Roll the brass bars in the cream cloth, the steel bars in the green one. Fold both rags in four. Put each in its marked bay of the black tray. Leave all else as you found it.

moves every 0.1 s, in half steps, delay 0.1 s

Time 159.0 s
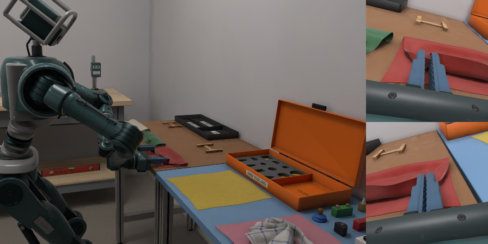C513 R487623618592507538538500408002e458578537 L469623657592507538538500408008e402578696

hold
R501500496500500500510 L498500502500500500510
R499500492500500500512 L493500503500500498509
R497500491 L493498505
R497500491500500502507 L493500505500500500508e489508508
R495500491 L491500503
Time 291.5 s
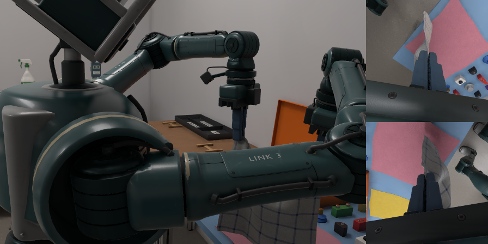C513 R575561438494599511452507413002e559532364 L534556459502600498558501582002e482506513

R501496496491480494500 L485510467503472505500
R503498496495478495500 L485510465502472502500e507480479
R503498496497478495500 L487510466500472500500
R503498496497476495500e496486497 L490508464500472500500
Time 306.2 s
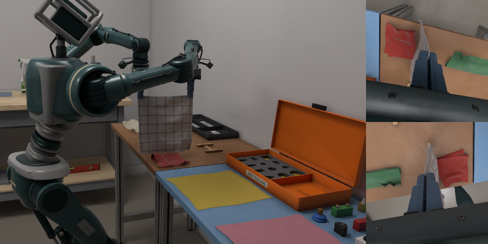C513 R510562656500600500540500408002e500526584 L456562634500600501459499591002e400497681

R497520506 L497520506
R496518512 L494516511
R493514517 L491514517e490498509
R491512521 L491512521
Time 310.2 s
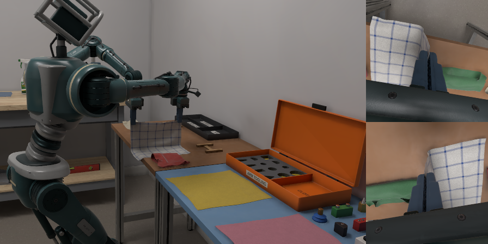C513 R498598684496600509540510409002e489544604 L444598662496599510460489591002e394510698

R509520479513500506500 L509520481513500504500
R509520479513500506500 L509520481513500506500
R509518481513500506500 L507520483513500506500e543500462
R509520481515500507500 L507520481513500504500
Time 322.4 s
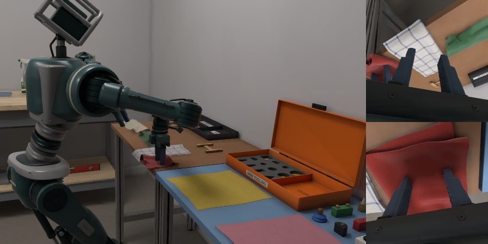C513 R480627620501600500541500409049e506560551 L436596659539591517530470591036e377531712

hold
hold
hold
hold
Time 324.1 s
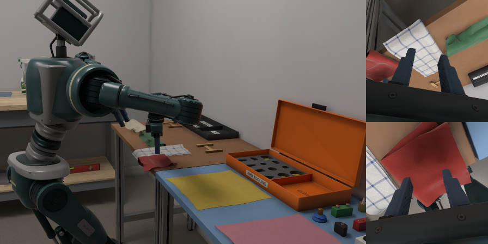C513 R477614620505600505507505400046e507556549 L436596659539591517530470591036e377531712

R495476505505530497500
R497478504505532495496
R497478504505532495500
R495476503505532497500
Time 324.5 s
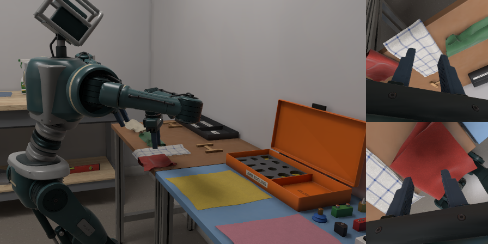C513 R476609621511599507482509402042e507555551 L436596659539591517530470591036e377531712

R495476505505532497500
R497478504505532495500
R497478504505532495500
R497478504507530497497e499486516
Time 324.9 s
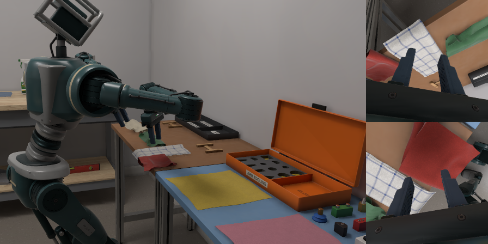C513 R475603622517598508456515411042e508554555 L436596659539591517530470591036e377531712

R497488504504518499500
hold
R500500500
hold
hold
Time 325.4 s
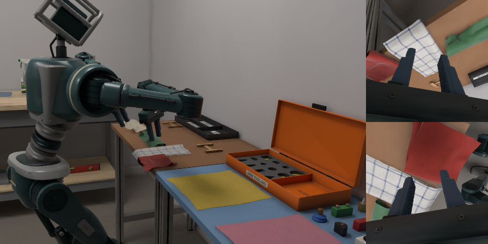C513 R475601622518598509449517415039e508552556 L436596659539591517530470591036e377531712

hold
B499502497
B495507490
B489514479
B483521469
R498498500 B480527461
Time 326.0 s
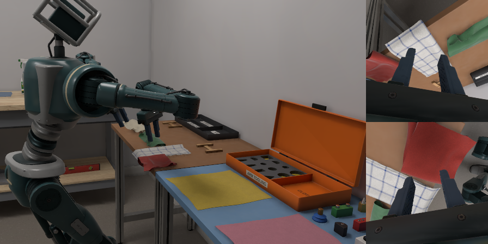C513 R471601619518598508446517418039e498552549 L434596658539591515534471589036e377531714

B478531456
B476533453
B476532453
B477531454
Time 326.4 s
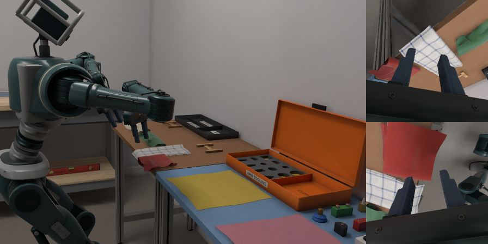C513 R458601611519598506435517426039e475552537 L426596654541591509546470584036e378531718

B480527460
B484523466
B488517475
B493509487
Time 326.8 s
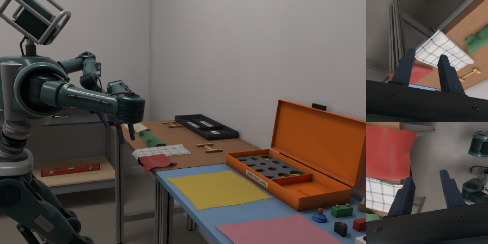C513 R446601605520598503427517434039e456552531 L420596652542591504556470577036e379531720

hold
hold
hold
hold
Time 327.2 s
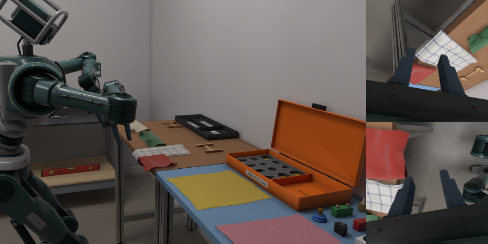C513 R445601605520598503426517435039e455552531 L419596652542591504557470577036e379531721

hold
R499506508510502491500 L504510503507508493500
R499514516521502483500 L509520506515516484500
R497516518525502482500 L509522506517518483500
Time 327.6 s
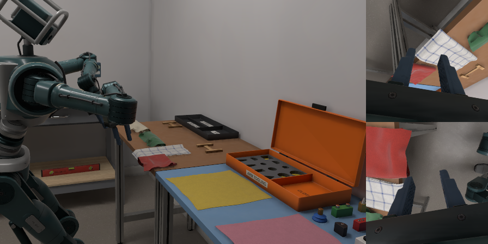C513 R445603607526596510427527438039e455554530 L420598652547588506559463572036e380532720

R497516518525502482500 L509522506519518483500
R497514518525502482500 L509522508519518481500
R499514518523502483500 L509522506517518483503
R499514518523502482500 L511522506517518483500
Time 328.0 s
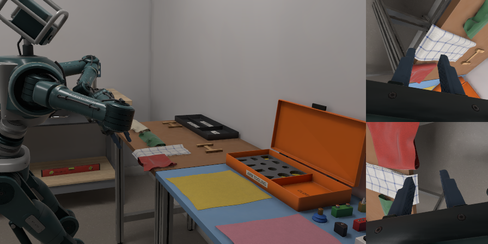C513 R444606610538589525430545445039e453558527 L422602654559580510562448558036e382534719

R497514516525502482500 L511522506517518483500
R497516518525502482500 L509522506517520483500
R499514518523502482500 L507520507517520483500
R499514518523502482500 L507522507517518483500
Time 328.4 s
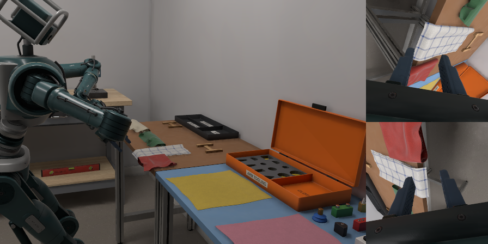C513 R444610615551575542438566458039e450566524 L424608655572569510561431539039e384540718

R499516518525502482500e492520497 L507522505517518483500e500530500
R501518520525502482500e484536497 L510524502517518483500e493544505
R501522520523502482500e478548498 L514526502517518481500e487554506
R501524520520502477500 L514528500514510478500e490564500
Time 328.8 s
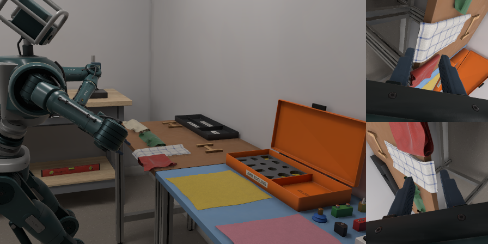C513 R444614619561558553448581472039e446575524 L427613656582557508555419521039e383549719

R502526523515502472500 L514530498512504474500e493576491
R504530523513500472500 L515532494513502472500e492582485
R506532523513500472500 L518534491511500471500e493580479
R504534525513500472500 L520534489511500471500e492576474
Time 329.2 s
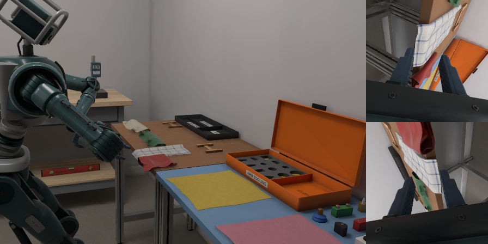C513 R445620623571540558464591481039e444582527 L430620655591541511540409512039e382562717

R504536525511500471500 L520534489511500471500e488572474
R504538525511500471500 L518534491511500471500e484568473
R504534523510500473500 L516532490510500473500e484560473
R502520514507500485500 L509522493507500483500e489538482
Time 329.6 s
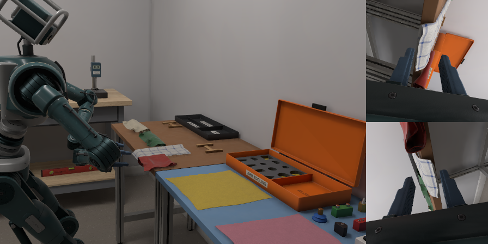C513 R446629630578516561487599490039e439592536 L435628653598516514516401503039e379581709

R501504504503500496500
R500500500
hold
hold
R504500503 L504500503
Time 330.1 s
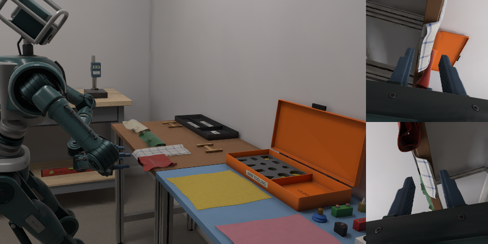C513 R446629630578514561489599492039e438593537 L435629653598514514514401502039e378583709

R507502505 L507500507
R509502508 L509500510e490500509
R509500506 L509500508e489502508
R507500505 L509502508e491502507
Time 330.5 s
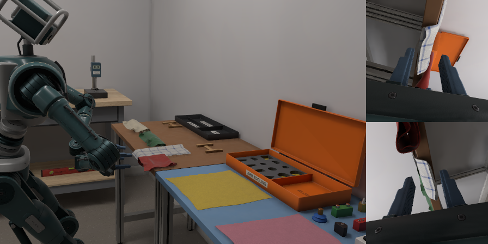C513 R447629631578514561489599492039e439593537 L437629654598514514514401502039e377583710

R507502505 L509502508e493500507
R509502508 L507502507e493498507
R509500508 L507500507e493500505
R509502506 L507502507e497496506
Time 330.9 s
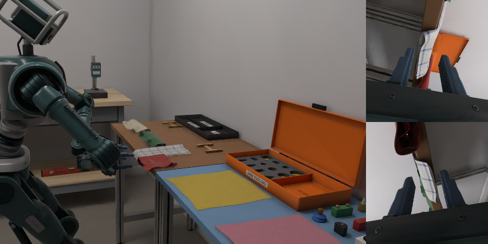C513 R449630633578514561489599492039e439593538 L438629656598514514514401502039e375583711

R509502506 L509502508500502500500
R507500505 L509500508
R507502505 L509500508
R507502505500498500500 L509500508
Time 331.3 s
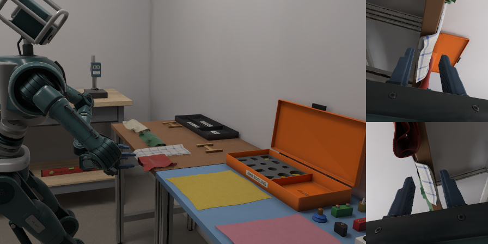C513 R451630634578514561489599492039e440592539 L440630658598514513514401502039e375582712

R509500506 L509500508
R509500506 L509500506
R509500506 L509500506
R512500504 L510500504
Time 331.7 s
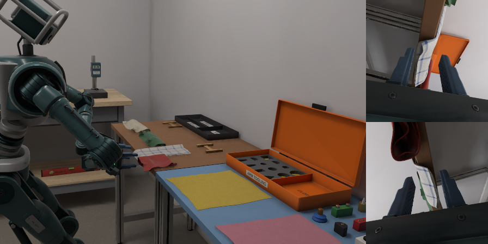C513 R453630635578514561489599491039e440592539 L442630659598514513514401502039e375581712

R512500504 L512500504
R510500504 L512500504
R510500504 L510500504
R512500504 L510500504
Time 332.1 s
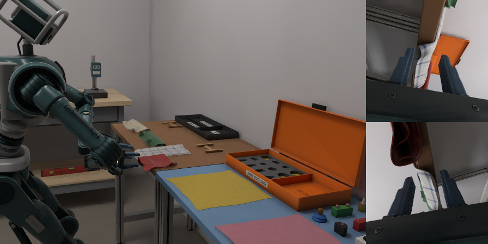C513 R455630636578514561489599492039e441591540 L445630660598514513514401502039e376580713

R509500506 L510500504
R509500506 L510500504
R510500504 L509500506
R510500504 L511500506
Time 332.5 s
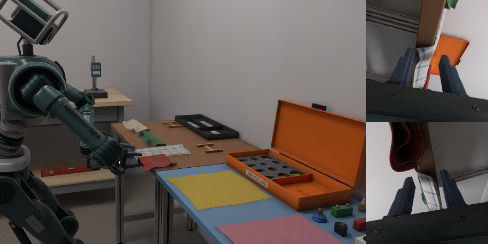C513 R458630637578514561489599492039e441591540 L447630661598514513514401502039e376580713

R510500504 L510500504
R508498503 L506496501
R504494503 L502494500
R500492500 L500494502
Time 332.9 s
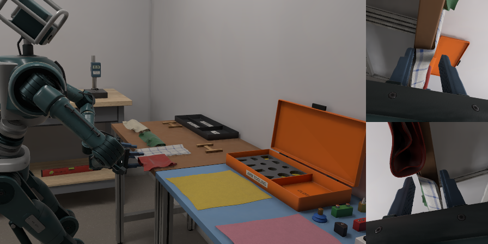C513 R459630638578514561489599492039e442590540 L448629661598514513514401502039e376579713

R498494498500500500495 L498494500500500500496
R496494497 L496494497
R494494499500500500496 L496494499500500500494
R494496499 L494496499e504496501
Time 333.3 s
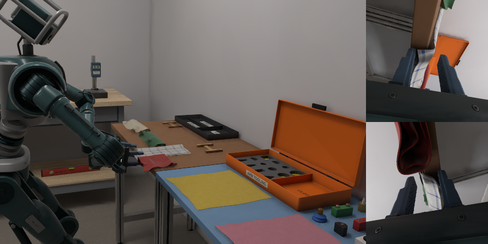C513 R458628638578514561489599492031e442590540 L448628661598514513514401502031e376579713

R494496497500500500497 L494496497500500500497
R494496497 L494496497
R494496497500500500497 L494496499500500500496
R494496497 L494496497
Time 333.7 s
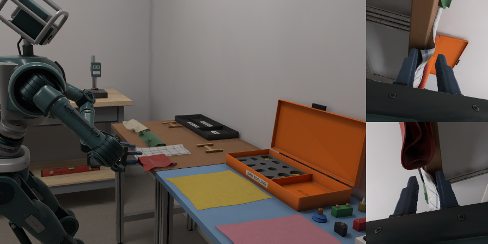C513 R457627637578514561489599491025e442590539 L446627661598514513514401502024e376578714

R494496497500500500495e504496503 L494496497500500500496
R494496497 L494494497
R498494500
R500496500 L500496500
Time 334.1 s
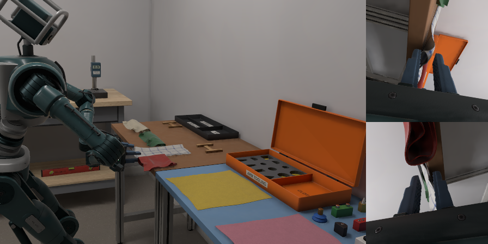C513 R456626637578514561489599491020e442590539 L445626660598514513514401502020e376578714

R504498503 L504498503
R506498503 L506498503
R508500503500500500497 L508500503500500500497
R508500503 L510500504
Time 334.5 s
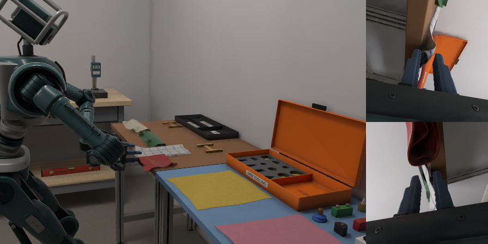C513 R457626637578514561489599491017e442589539 L446626661598514513514401502020e376578714

R508500503 L510500504
R508500503 L508500503
R508502503 L506500503
hold
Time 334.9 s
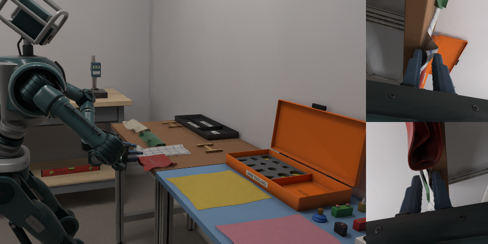C513 R459626638578514561489599491017e443589540 L448626661598514513514401502017e376577714

hold
hold
R500500500500500500496 L500502498500498500493
R498502500500500500493 L500504498
L498504498500500500494
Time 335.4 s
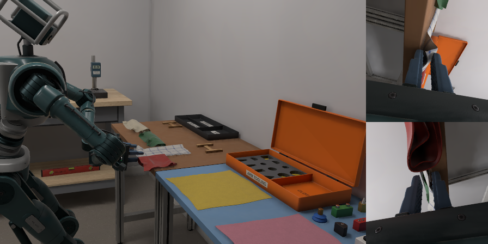C513 R459626638578514561489599491017e443589540 L448626661598514514514401502010e376578714

R500502500 L498504500500500500496
R500504500
R500504500500502500493 L500504500500500500504
hold
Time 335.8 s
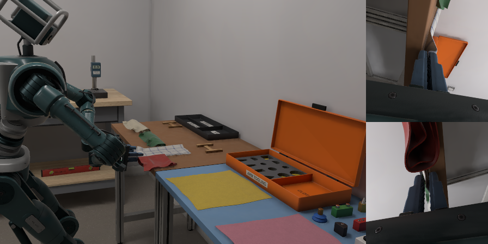C513 R459627638578514561489599492004e442590540 L448627661598514514514401502003e376578713

hold
R498500498500500500497 L500500500500500500497
hold
R500502500
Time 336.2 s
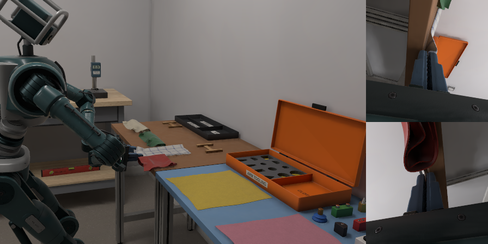C513 R459627638578514561489599492003e442590540 L448627661598514514514401502002e376578713

L500502500500500500504
hold
hold
L500500500500500500495
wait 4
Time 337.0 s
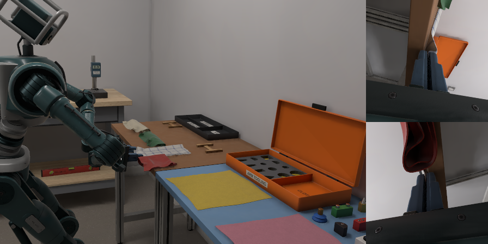C513 R459627638578514561489599492003e442590540 L448627661598514514514401502003e376578713

hold
hold
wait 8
R496496499 L492496497
R494492497498498502500 L487492496500500502500
